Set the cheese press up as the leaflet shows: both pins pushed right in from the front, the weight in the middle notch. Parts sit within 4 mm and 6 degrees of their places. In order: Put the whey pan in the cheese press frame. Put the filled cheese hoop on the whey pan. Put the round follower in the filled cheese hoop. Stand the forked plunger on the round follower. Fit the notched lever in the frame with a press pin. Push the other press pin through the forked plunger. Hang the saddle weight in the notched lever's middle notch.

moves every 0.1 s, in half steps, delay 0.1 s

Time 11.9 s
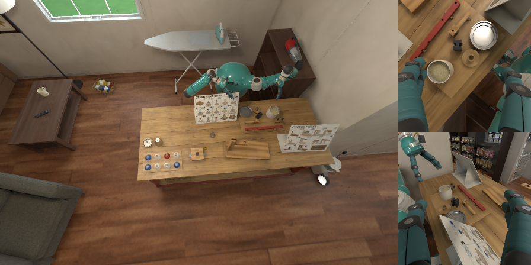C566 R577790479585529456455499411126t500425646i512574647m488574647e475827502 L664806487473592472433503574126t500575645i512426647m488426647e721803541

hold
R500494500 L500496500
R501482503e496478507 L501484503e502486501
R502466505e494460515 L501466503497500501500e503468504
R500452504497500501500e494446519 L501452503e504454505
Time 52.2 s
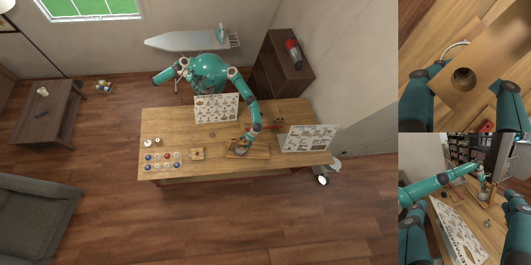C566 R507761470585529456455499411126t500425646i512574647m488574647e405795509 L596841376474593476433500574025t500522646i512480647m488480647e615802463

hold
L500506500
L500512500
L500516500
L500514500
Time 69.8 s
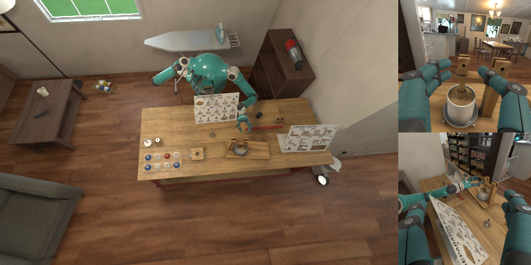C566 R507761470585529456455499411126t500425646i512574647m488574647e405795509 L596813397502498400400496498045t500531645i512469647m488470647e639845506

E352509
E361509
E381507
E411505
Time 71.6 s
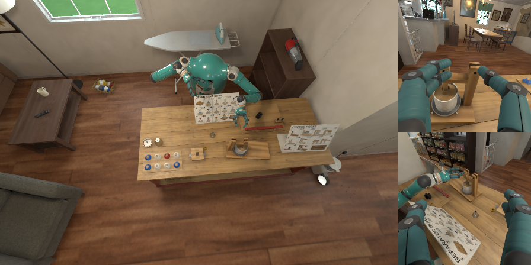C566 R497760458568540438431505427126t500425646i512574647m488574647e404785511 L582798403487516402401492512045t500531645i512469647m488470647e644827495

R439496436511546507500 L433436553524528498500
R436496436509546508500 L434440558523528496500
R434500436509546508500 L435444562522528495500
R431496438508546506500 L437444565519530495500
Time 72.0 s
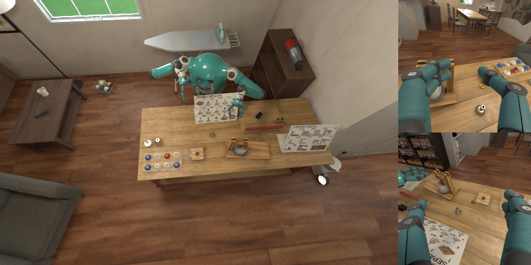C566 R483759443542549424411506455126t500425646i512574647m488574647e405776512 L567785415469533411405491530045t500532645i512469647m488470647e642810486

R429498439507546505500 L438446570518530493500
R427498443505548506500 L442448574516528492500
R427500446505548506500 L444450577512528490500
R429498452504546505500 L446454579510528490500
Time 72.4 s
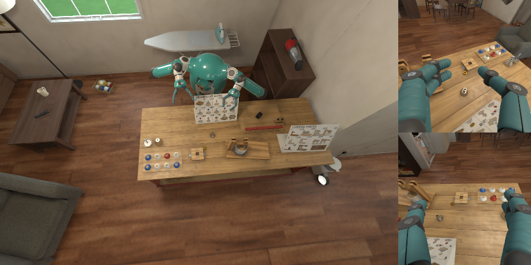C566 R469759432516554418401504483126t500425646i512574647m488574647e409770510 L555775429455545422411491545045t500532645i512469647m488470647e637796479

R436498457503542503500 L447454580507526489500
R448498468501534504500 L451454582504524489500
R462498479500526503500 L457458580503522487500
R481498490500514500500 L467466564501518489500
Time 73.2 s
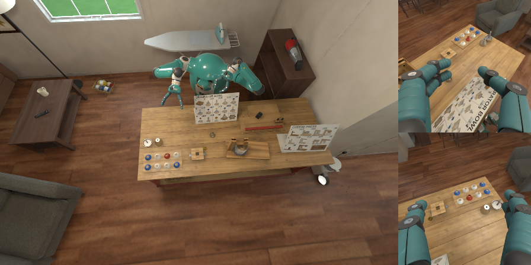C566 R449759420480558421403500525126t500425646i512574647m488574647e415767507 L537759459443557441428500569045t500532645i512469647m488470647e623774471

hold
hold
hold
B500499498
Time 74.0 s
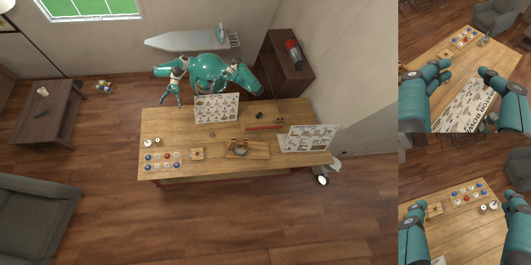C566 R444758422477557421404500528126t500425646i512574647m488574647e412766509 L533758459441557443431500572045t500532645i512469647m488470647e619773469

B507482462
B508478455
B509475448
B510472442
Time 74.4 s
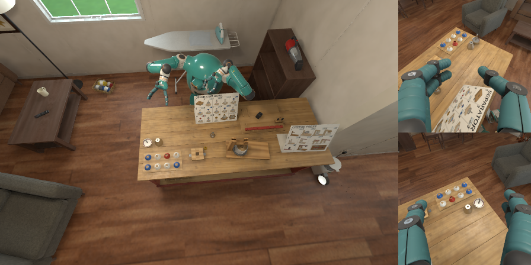C566 R422758430469557424407500537126t500425646i512574647m488574647e399766521 L515758458435557449438500579045t500532645i512469647m488470647e600773458

B511469436
B512467432
B512465427
B512463424
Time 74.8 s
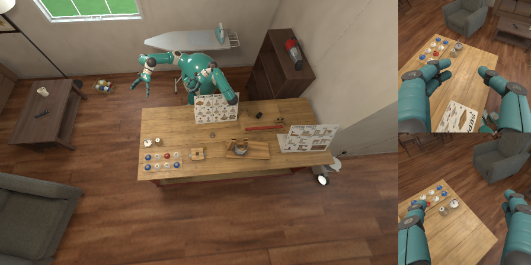C566 R381758454454557432417500556126t500425646i512574647m488574647e380766544 L477758461426557465457500590045t500532645i512469647m488470647e566774445

B513462421
B513461419
B513460418
B513460418
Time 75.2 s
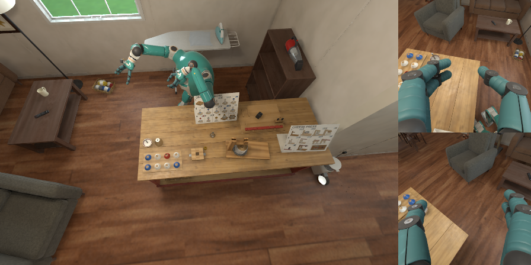C566 R342758491439557445433500574126t500425646i512574647m488574647e363766578 L437758475420557483479500598045t500532645i512469647m488470647e521773437

B513460418
B513461419
B513462421
B513463423
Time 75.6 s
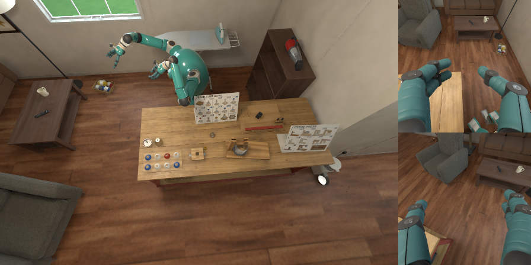C566 R313758537427557462453500588126t500425646i512574647m488574647e355766617 L401758499418557503504500600045t500532645i512469647m488470647e473773442

B512465427
B511467431
B511469436
B510472442
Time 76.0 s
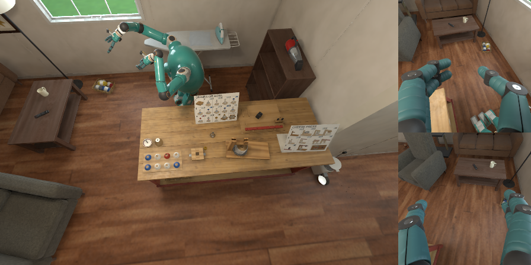C566 R297758583421557478474500596126t500425646i512574647m488574647e355766652 L375758526421558521525500597045t500532645i512469647m488470647e431773455

B509475448
B508479454
B507482461
B506485468
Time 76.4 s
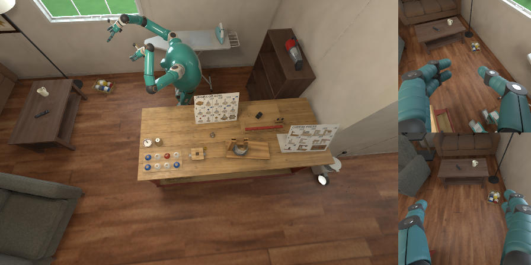C566 R292758616418557490489500599126t500425646i512574647m488574647e360766677 L360758548425557533540500592045t500532645i512469647m488470647e404773471

B505488476
B503492484
B502496492
hold
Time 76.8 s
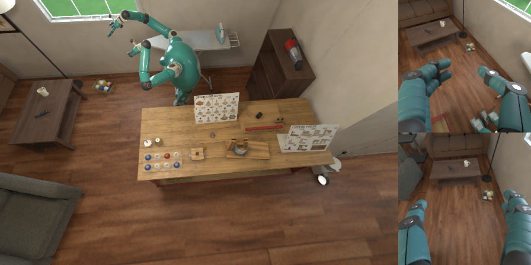C566 R291759631418557496495500600126t500425646i512574647m488574647e364766689 L355758559427558537546500589045t500532645i512469647m488470647e392773480

hold
hold
hold
hold
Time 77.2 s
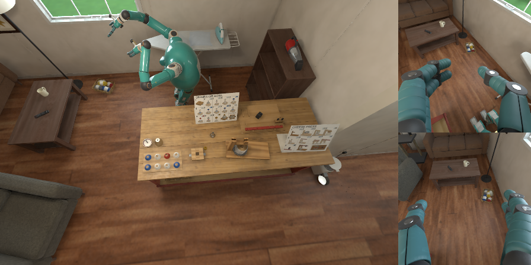C566 R292758630418557496495500600126t500425646i512574647m488574647e364766689 L355758558427557537546500589045t500532645i512469647m488470647e391773480

B502500500
B509500500
B518500500
B528500500
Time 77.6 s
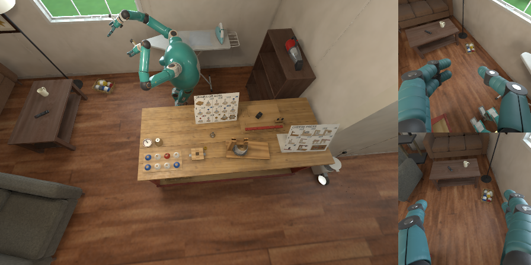C566 R291758630418557496495500600126t500425646i512574647m488574647e363766689 L354758558427557537546500589045t500532645i512469647m488470647e390773480

B537500501
B545501501
B551501501
B556500501
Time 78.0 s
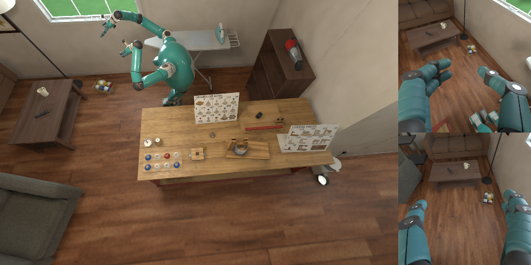C566 R273758629418557496495500600126t500425646i512574647m488574647e348766688 L336758557427557537545500589045t500532645i512469647m488470647e375774479

B561500501
B565500501
B568501500
B570501501
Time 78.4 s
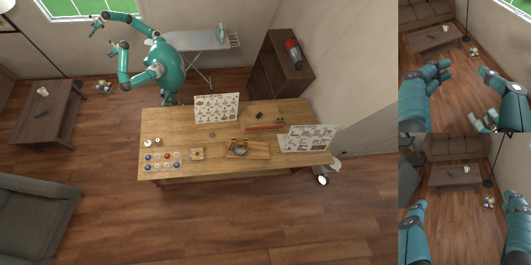C566 R245758627418557496495500600126t500425646i512574647m488574647e322766687 L309758555427557537545500589045t500532645i512469647m488470647e349773477

B570501501
B568500501
B566500501
B563500501
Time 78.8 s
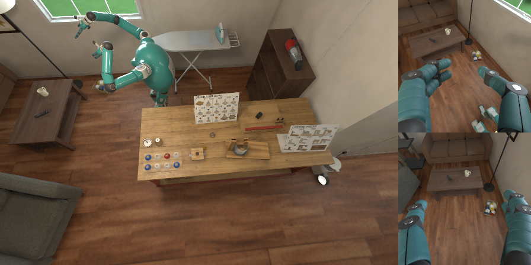C566 R215758625418557495495500600126t500425646i512574647m488574647e291766684 L279758553427557537545500589045t500532645i512469647m488470647e319773475

B558500501
B552501500
B545501500
B538500501
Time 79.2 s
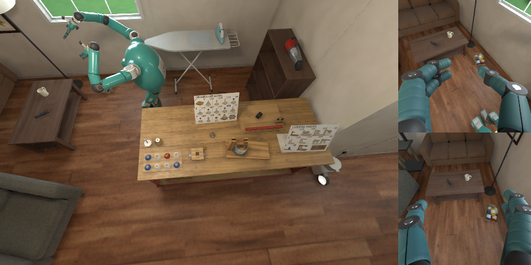C566 R190759623418557495494500600126t500425646i512574647m488574647e265766683 L254759551427558537545500589045t500532645i512469647m488470647e294773474

B530500501
B521500500
B512500500
B505500501
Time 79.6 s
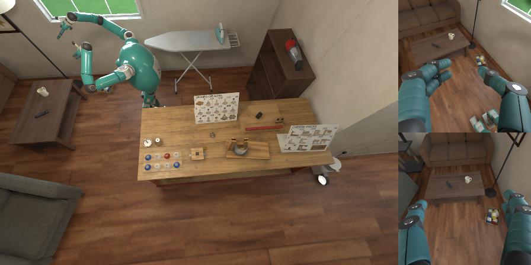C566 R178759622418557495494500600126t500425646i512574647m488574647e252766682 L242759550427558537545500589045t500532645i512469647m488470647e281773473

B503500505
B507500511
B512500519
B517500526
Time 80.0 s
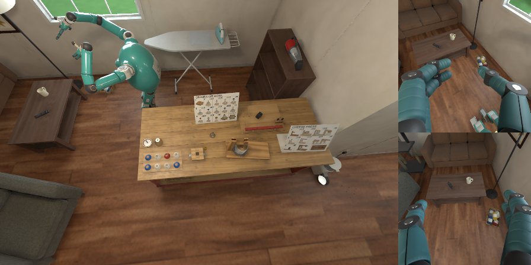C566 R178758620418557494493500600126t500425646i512574647m488574647e248766680 L243758549426557536543500590045t500532645i512469647m488470647e280773472

B522501533
B526501539
B529501545
B533501551
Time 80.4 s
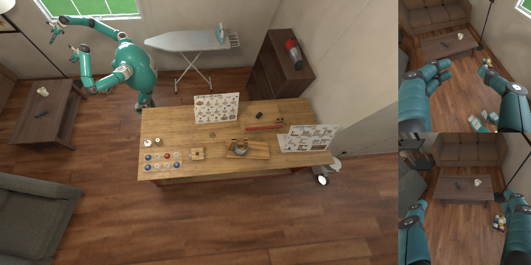C566 R165758601419557485482500598126t500425646i512574647m488574647e231766671 L238758538423557527533500594045t500532645i512469647m488470647e283773466

B537502556
B540503561
B542503566
B545503571
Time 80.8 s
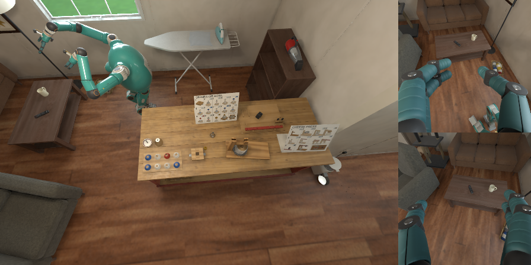C566 R150758569423557471465500594126t500425646i512574647m488574647e205766650 L232758520419557513516500599045t500532645i512469647m488470647e290774457

B547503574
B549503577
B551504580
B553504582
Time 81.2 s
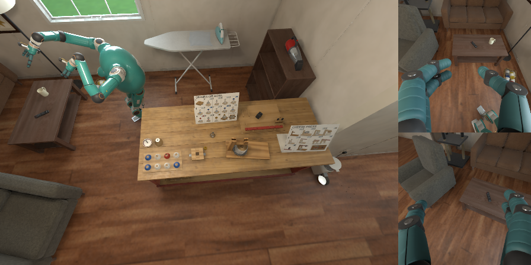C566 R140758524432557454445500583126t500425646i512574647m488574647e175766617 L231758495418557495493500600045t500532645i512469647m488470647e301773448

B554504583
B554504585
B554504585
B554504585
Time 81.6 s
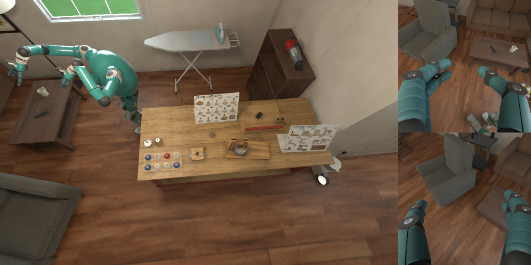C566 R140758473445557439425500567126t500425646i512574647m488574647e152766572 L236758468422557474468500595045t500532645i512469647m488470647e316773440

B554504584
B553504582
B552504580
B550504578
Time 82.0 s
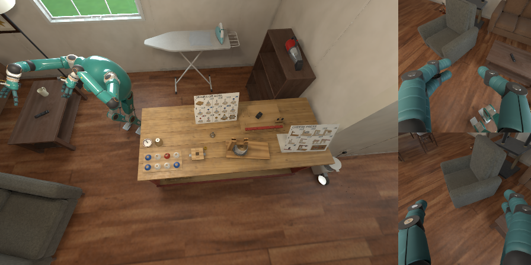C566 R153758424462557427411500546126t500425646i512574647m488574647e140766523 L248758443431557456446500584045t500532645i512469647m488470647e332774436

B548504575
B546503572
B543502567
B540502563
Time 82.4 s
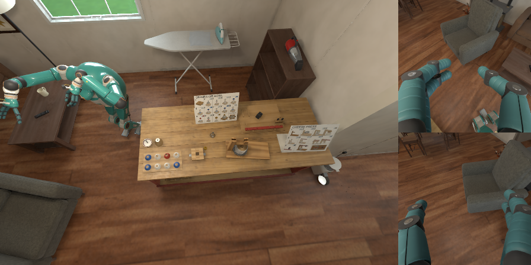C566 R176758385480557421403500525126t500425646i512574647m488574647e140766477 L263758424443557441429500570045t500532645i512469647m488470647e347773435

B538502558
B534502553
B530501547
B526501541
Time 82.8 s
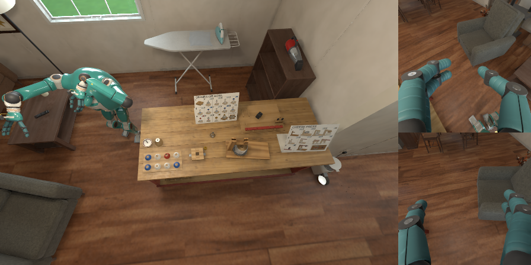C566 R198759358493557418400500508126t500425646i512574647m488574647e148766442 L278759412453557433418500557045t500532645i512469647m488470647e359773438

B522501534
B518501527
B513500521
B509500514
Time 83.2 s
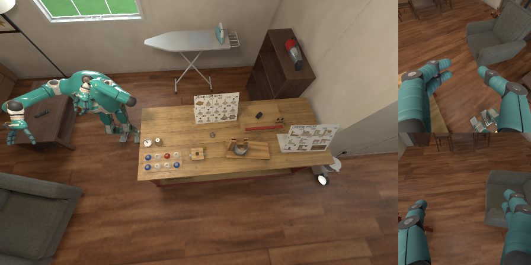C566 R213758345501557418400500499126t500425646i512574647m488574647e155766422 L287758406460557428413500549045t500532645i512469647m488470647e366774440

B505500507
B503500502
B505500500
B511500500
